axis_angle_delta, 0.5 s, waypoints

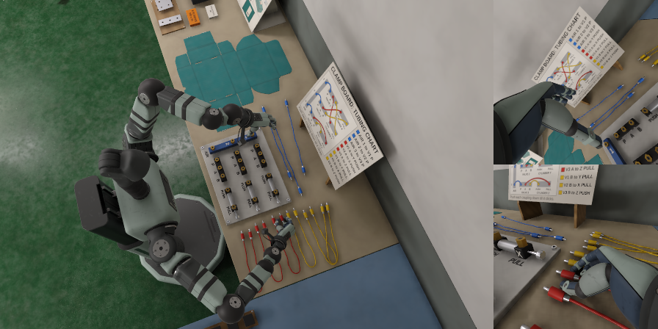R 518 -208 810, 2 74 -68, 100 -2 1, 12, tips 14 21 105, 13 54 105, 5 36 62, -9 34 55. L 527 67 1149, 0 0 -100, -100 0 0, 81, tips 13 10 103, 18 -89 104, 3 -89 105, -11 -90 102. Base. Camera 325 -483 2408, 8 33 -94, 94 -34 -4

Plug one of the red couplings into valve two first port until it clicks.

right position: -0.1 -0.1 -0.5; rotation: -0.59 0.81 -0.07 0.7; gripper: 0.0; thumb: -0.2 0.8 0.0; index: 0.0 -0.7 0.1; middle: 0.0 0.0 0.1; ring: 0.0 0.0 0.0
left position: 0.1 0.0 0.0; rotation: 0.46 0.89 -0.01 0.1
